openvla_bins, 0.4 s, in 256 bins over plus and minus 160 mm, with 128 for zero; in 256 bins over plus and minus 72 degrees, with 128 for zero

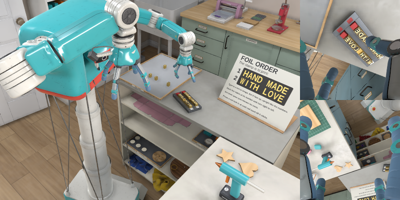R -73 -53 836, -1 79 61, 37 -56 74, 126, tips 0 -73 123, 72 0 123, 0 72 123, -72 0 123. L 187 -142 1561, -1 80 60, 87 -30 40, 62, tips 0 38 123, 91 0 113, 0 -37 123, -96 0 108. Base. Camera 990, 1 -79 -61

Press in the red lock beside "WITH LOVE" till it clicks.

128 128 128 128 128 128 255 128 128 128 128 128 128 128 128 128 128 128 128 151 118 130 128 128 128 141 128 128 128 127 128 129 128 128 128 128 128 128 128 128 128
